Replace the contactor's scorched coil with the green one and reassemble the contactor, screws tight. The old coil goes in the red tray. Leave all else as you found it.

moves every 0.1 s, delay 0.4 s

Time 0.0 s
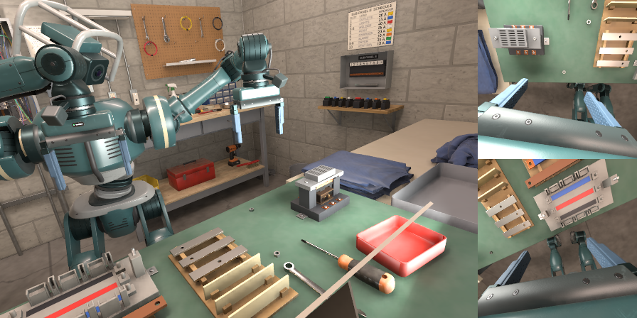C519 R425547372500600500409500459110e350504364 L509545420500600500408500460110e497499494

hold
R500497500 L500497500
R500490500e500491500 L500490500e500491500
R500482500e500482500 L500482500e500482500
R500478500e500478500 L500478500e500478500
R500478500e500479500 L500478500e500479500
R500481500e500480500 L500481500e500480500
R500488500e500485499 L500488500e501485500
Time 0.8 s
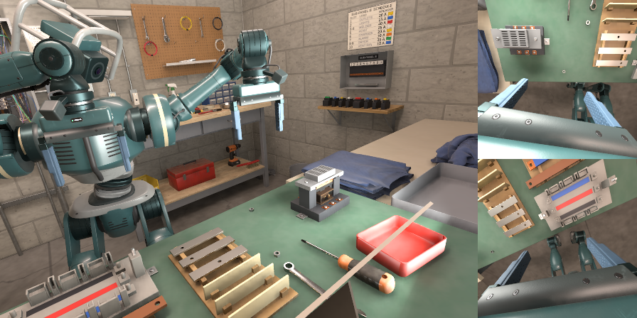C519 R425542372500600500409500459110e351499364 L509540420500600500408500460110e497495494

hold
R500500500
hold
hold
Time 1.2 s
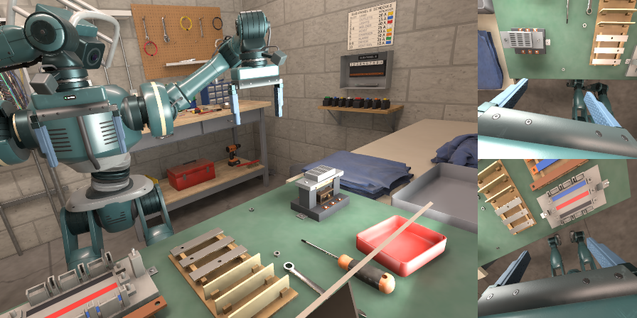C519 R425534372500600500409500459110e351491364 L509532420500600500408500460110e497487494

hold
hold
L500500501
L501500502499499501500
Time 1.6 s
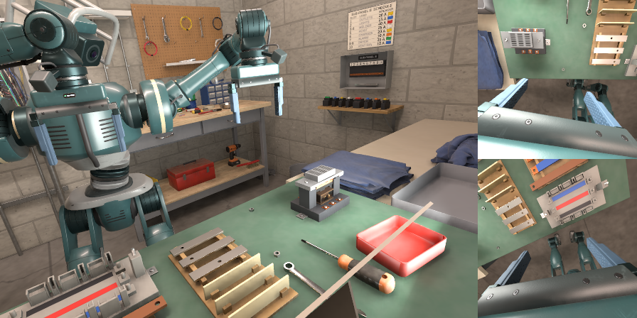C519 R425534372500600500409500459110e350491364 L509532420500600500408500460110e497487494

L502500503498497502500
L503500505498496502500
L504501506498496502500e500505509
L504502507497495503500e501508511
L504502507496494504500e502512512
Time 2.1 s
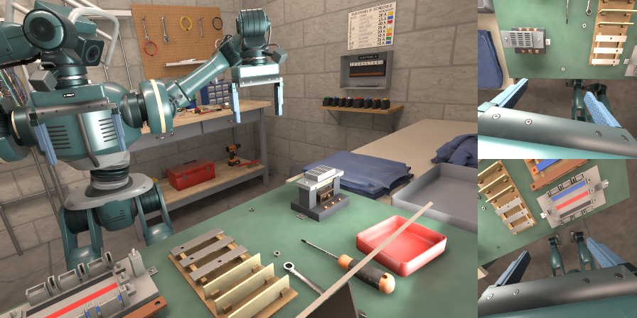C519 R425534372500600500409500459110e350491364 L509532421498600498409498458110e498488495

L504504507495494505500e503515513
L504505507495494506500e503517513
L503506506495493507500e504520512
L501507504495493508500e505523509
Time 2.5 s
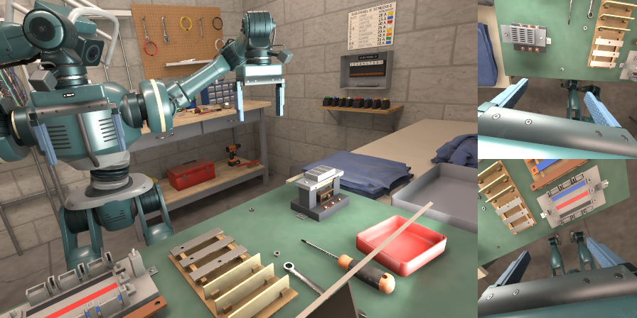C519 R425534372500600500409500459110e350491364 L511533424494600493413491452110e498492500

L499508502495494508500e505524508
L497509499494495509500e505526506
L494509495494496510500e506528502
L491509492494497510500e506528499
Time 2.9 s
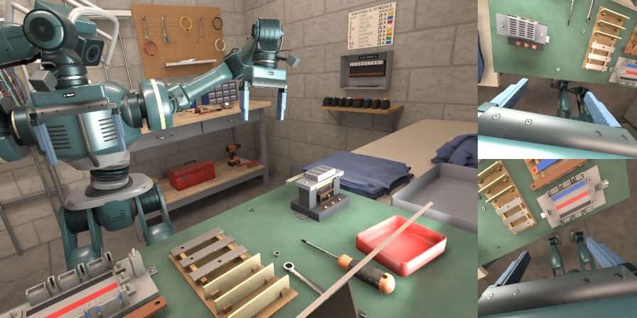C519 R425534372500600500409500459110e350491364 L512535426486598485419480445110e499498504

L489509488495499510500e507528494
L486507484495500510500e508527489
L483505481496501510500e507528485
Re500500500 L481503480497503509500e507525480
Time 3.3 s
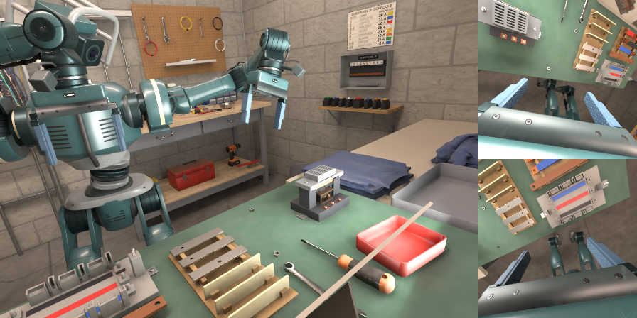C519 R425534372500600500409500459110e350491364 L509539424472592473428461443110e502513507

L479501478498504507500e508520477
L477498477499505506500e507515474
L476497478500506505500e506511471
L476494478500507503500e505506470
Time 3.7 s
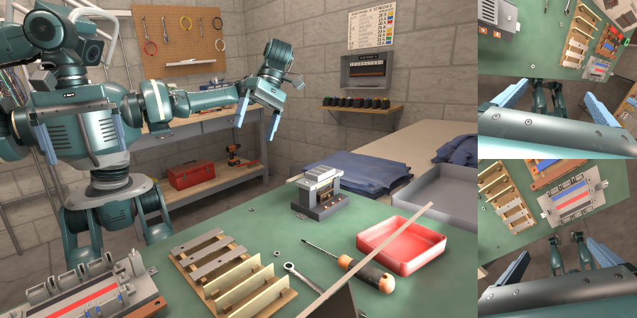C519 R425534372500600500409500459110e350491364 L503541417460586468433449446110e505523502

L475492479501507501500e504501469
L475491481503507499500e503496468
L476490482503508498500e502491468
L476488484503508496500e501486470
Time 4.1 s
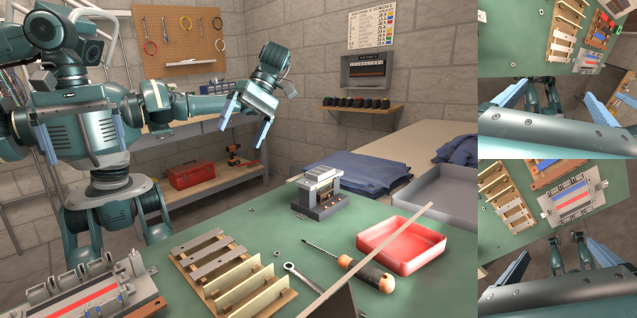C519 R425534372500600500409500459110e350491364 L492540406450582472433442453110e509530487

Re500500500 L477486486504507494500e499483470
Re501499500 L478485487504506493500e497480472
L480486489503505492500e496478476
L482486491503505490500e494476477
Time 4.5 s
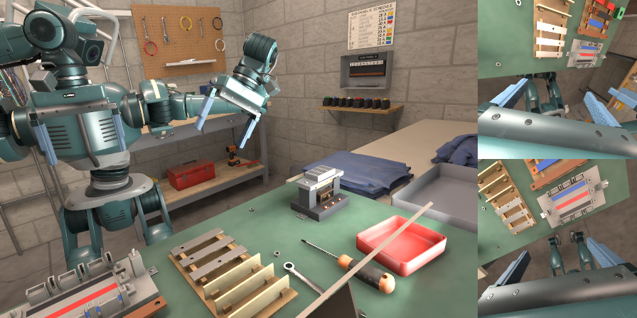C519 R425534372500600500409500459110e351491364 L481536398450585482426447459110e510527473

L484485493503504489500e493474480
L486485495503502489500e492473483
L489486496503501489500e491473486
L491487497502501490500e491475490
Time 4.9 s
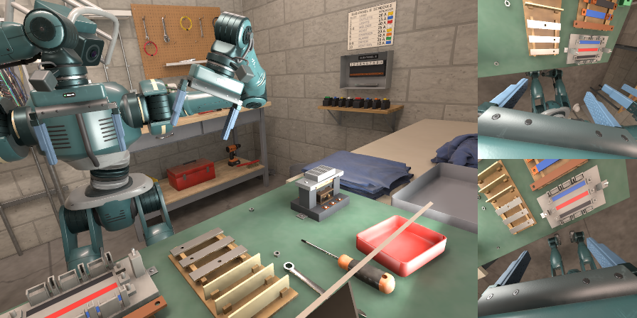C519 R425534372500600500409500459110e351491364 L473530393458590490417458462110e509520464

L492487498502500490500e490474492
L494488499502499490500e490476493
L495489500501499491500e491479495
L497490500501499492500e491481497
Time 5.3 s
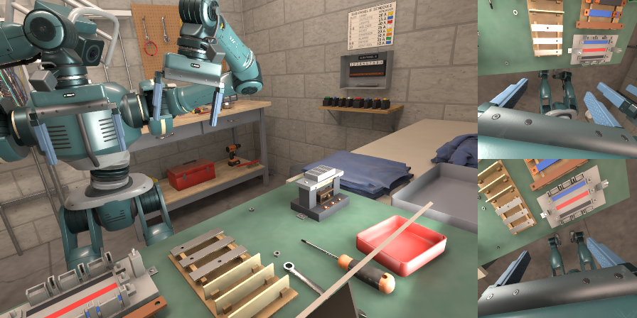C519 R425534372500600500409500459110e351491364 L467523391476597497410477464110e504505455

L498491500501499492500e491483496
L498492500501499493500e493486498
L499493501500499495500e495489500
L499495501500499497500e496492500
